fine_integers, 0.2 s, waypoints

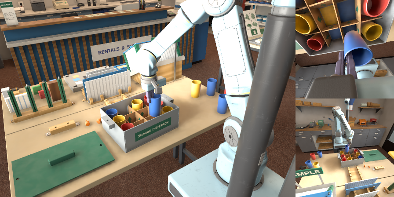R 456 109 189, -1 -1 -100, 7 -100 0, 4. Base. Camera -241 535 661, 75 -44 -50, -53 -85 -3
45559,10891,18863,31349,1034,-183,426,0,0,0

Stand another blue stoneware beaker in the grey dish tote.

45499,10966,12309,31283,836,-48,0,13,95,1
